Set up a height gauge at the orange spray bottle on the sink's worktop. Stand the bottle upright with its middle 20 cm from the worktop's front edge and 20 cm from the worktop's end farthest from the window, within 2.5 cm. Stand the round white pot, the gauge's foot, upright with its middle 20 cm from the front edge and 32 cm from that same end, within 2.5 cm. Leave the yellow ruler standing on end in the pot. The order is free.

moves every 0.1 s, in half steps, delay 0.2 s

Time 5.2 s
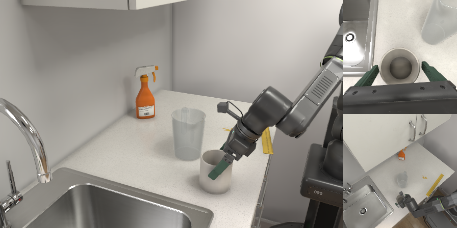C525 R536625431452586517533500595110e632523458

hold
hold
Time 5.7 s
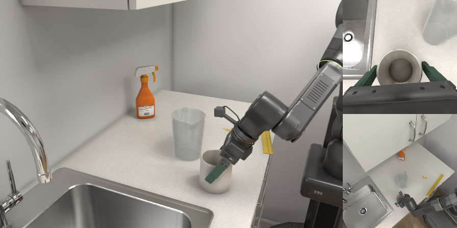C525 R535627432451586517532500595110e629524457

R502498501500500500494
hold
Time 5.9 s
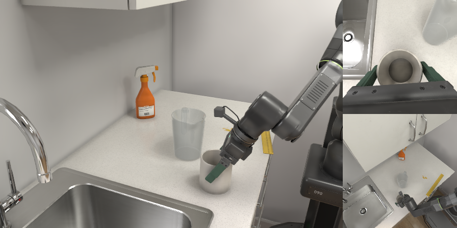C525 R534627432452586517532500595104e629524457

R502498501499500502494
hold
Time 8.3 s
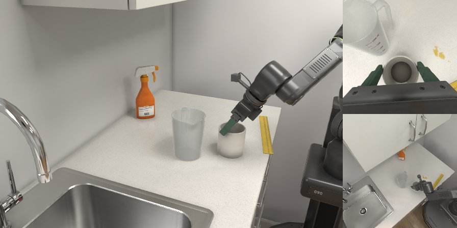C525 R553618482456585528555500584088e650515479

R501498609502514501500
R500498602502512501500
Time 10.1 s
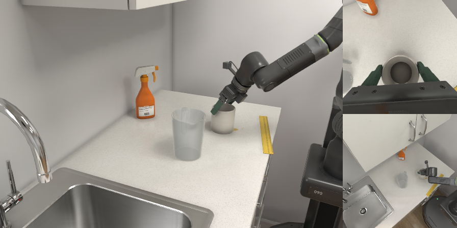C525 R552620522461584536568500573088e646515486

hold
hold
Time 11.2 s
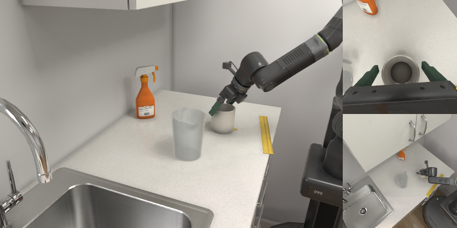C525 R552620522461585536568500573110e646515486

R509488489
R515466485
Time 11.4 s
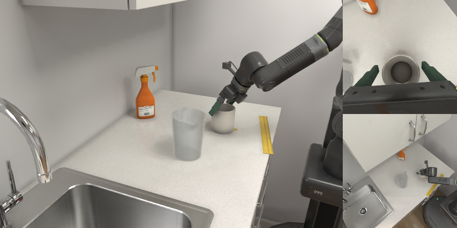C525 R552620521461585536568500573110e647515486

R520446485497502501500
R512448492488512502500
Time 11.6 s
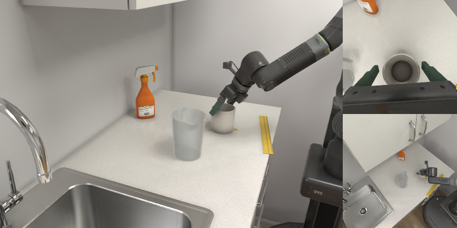C525 R553619520461585536568500573110e650515485

R499462502480520502497
R487480510474524504500
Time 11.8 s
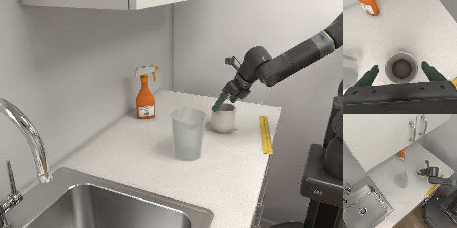C525 R555612519461585535569502572110e655514485

R483492514473524506500
R479498517473524506500
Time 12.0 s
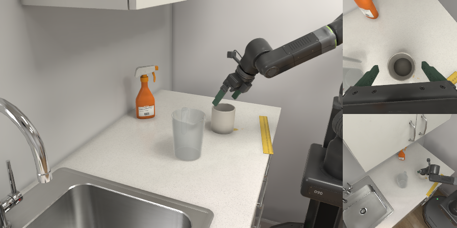C525 R555609519463587532574507567110e655514485

R479498517473526506500
R479498517473526506496
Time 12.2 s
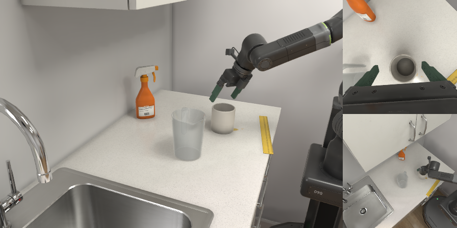C525 R552608521464590524580517557107e652514486

R479498517475524507494
R479498517475524507500
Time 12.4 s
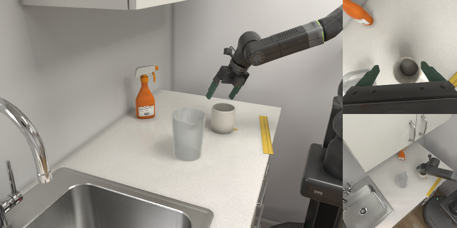C525 R550608523464591519585524546103e650515487

R479496517473526506500
R479494517473526506500
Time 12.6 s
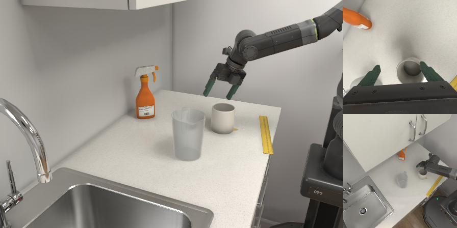C525 R548608525463592514588529538101e648515488

R480496515474526504497
R480496515473524506500
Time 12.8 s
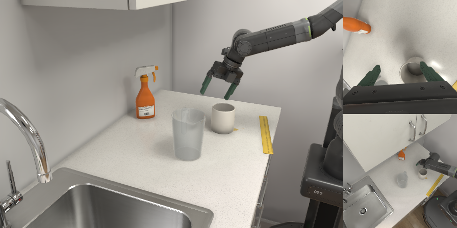C525 R545608527462592509590534526101e646515489

R479496517473524506500
R479494517473526506500
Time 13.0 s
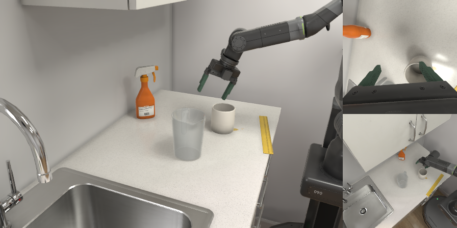C525 R542607529461592502592539510098e642516492

R479492517473526506496
R479492517473524506500
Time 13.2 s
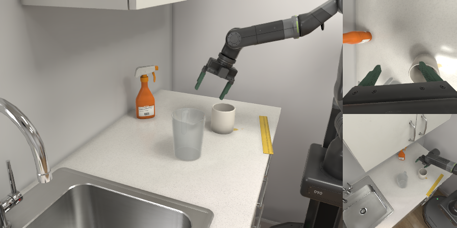C525 R540607531459591496591541498098e639517494

R479492517473524506500
R479492517473526506500
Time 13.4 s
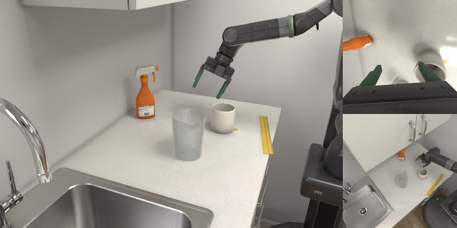C525 R538607533457590492590542487094e638517495

R479490517475526507496
R479492517475524507500
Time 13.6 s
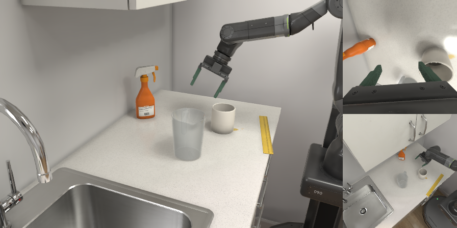C525 R536606535454588487587542475094e636518497

R479490519473524506500
R479488519473526506500
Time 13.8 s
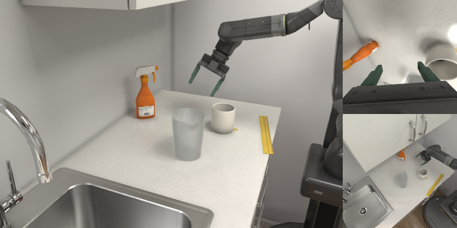C525 R533605538449585483582541459090e634519500

R479488519473526506496
R478486517473524506500
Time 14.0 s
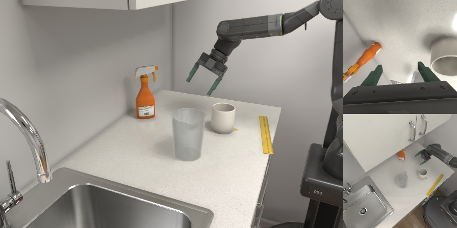C525 R530604540446581479576538448090e632520502

R479486519473524506500
R479484519473526506500
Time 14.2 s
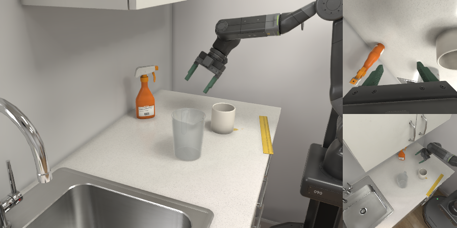C525 R528603542443579477572534439086e631520503

R481480520473526506495
R481474518473524506500
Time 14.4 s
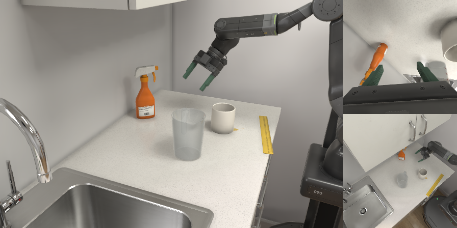C525 R526601544439575475565529430086e630521505

R481468520473524506495
R468458519475526507500
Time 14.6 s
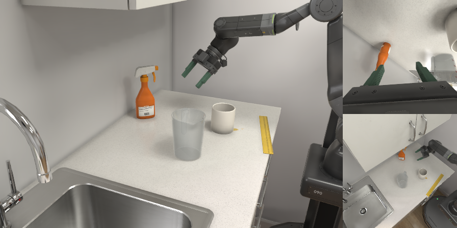C525 R523599547434570473555521419081e629522507

R454450515476524505494
R429452509479520504500
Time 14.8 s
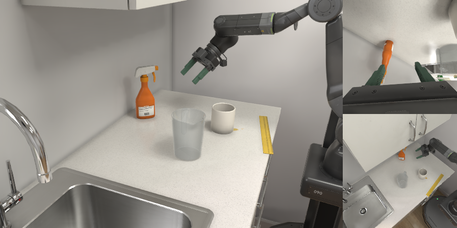C525 R521596549431567473549515414076e629522508

R409462504485516504493
R402474499490510502500
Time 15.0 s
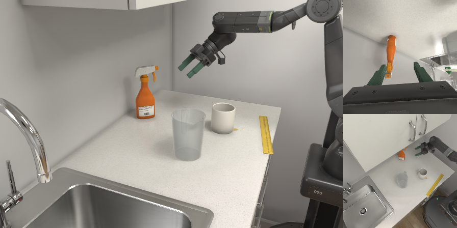C525 R514589551426562473538506408070e625524510

R408480495495506502497
R424486494
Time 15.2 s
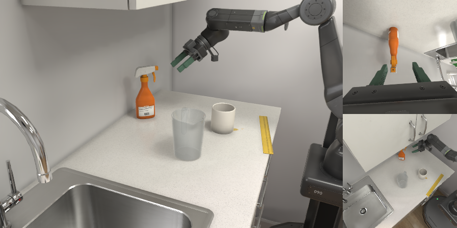C525 R503586552424560474533501406063e618528512

R440490494499502502500
R457492494
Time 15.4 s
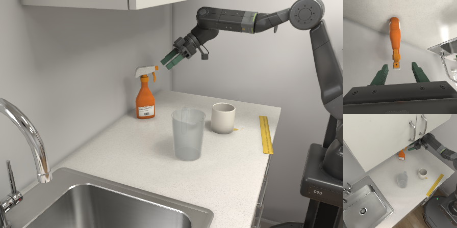C525 R495585551424560474532500405060e615530512

R471496496
R486498496
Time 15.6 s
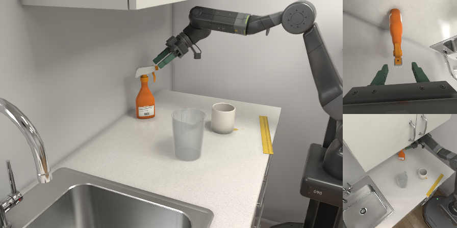C525 R488584551424560475531500405060e610533513

R496498498499500502497
hold
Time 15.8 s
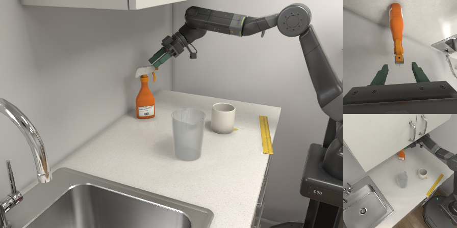C525 R485583551424559475531499405060e607535513

hold
hold
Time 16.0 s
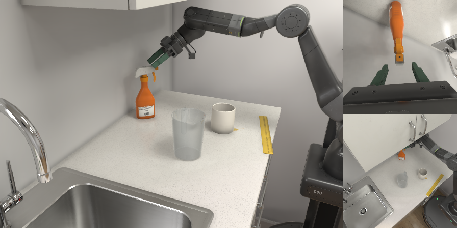C525 R484583550423559474531499405060e607535514

hold
hold
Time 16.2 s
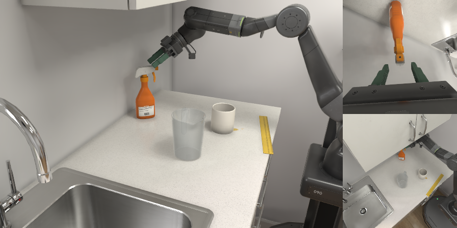C525 R484583551423559474531499405057e607535514

R490506493
R476516490502502501493
R465528485502504501500
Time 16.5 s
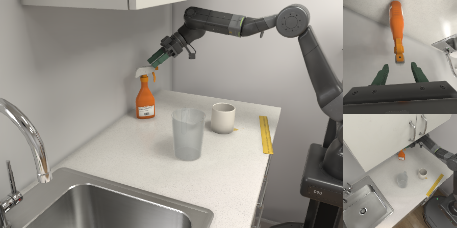C525 R484583551423559474531499405057e607535514

R462528486502504501500
R471522487
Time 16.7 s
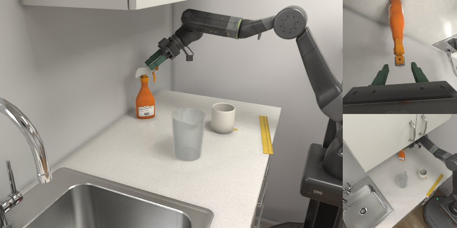C525 R479587549423559476530500405057e603538513

R480516491500502500496
R492506494
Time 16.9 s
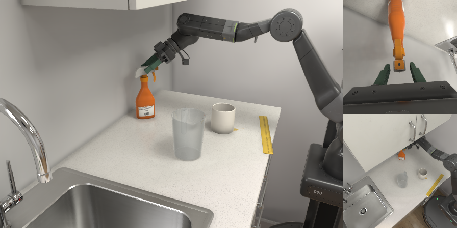C525 R476589548423559477529500404050e602539513

hold
hold
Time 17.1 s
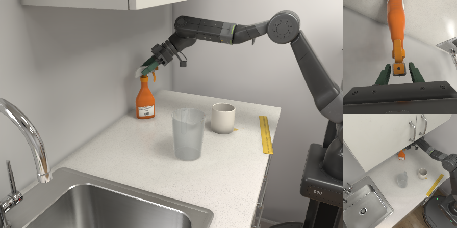C525 R474591547423559477529500404046e600540513

R503498499502500501493
hold
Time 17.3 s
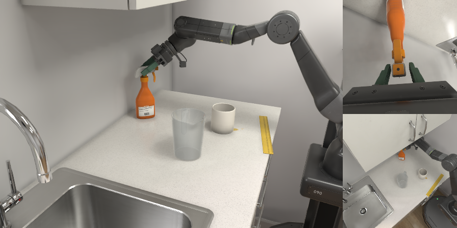C525 R474591547423559477529500404046e600540513

R501498498500500500493
hold
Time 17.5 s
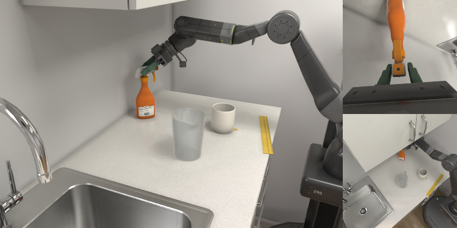C525 R474591547422559477529501404039e600540513

R501500498500500500493
hold
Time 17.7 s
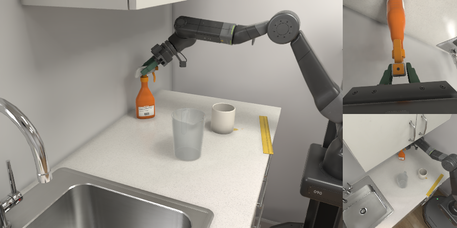C525 R474591547422559477529501404032e600540513

R503498499500500500493
hold
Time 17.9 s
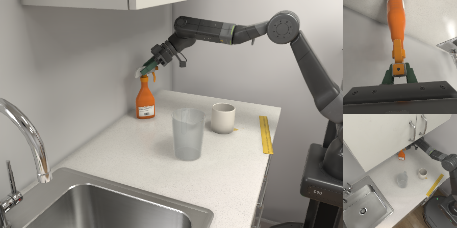C525 R474591547422559477529501404025e600540513

hold
hold
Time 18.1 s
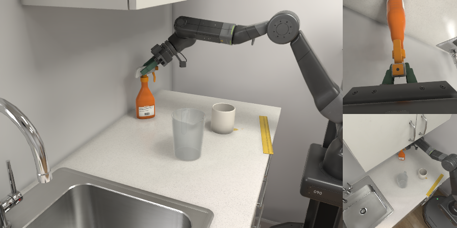C525 R474591547423559477529500404024e600540513

R503484499500500500493
R504470500
R512456507
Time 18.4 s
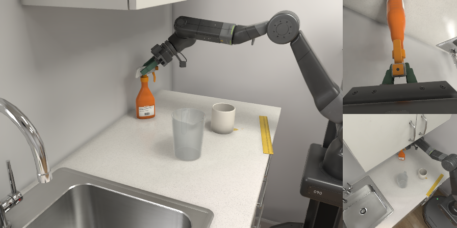C525 R474591547423559477529500404024e600540513

R524452519
R546466539
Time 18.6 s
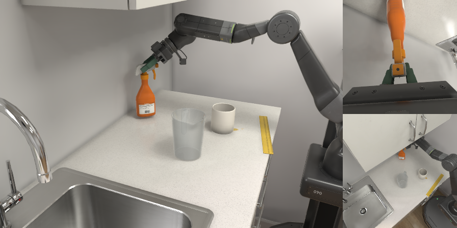C525 R474587548423559477529500404024e600540513

R568486553
R584498553
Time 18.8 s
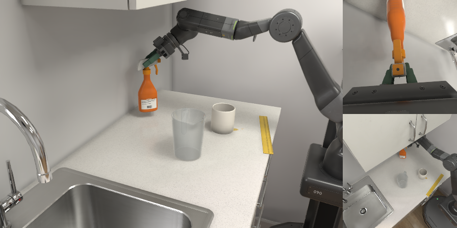C525 R477583551423559477529500404024e602539513

R591500546502498501500
R597502533500496500500
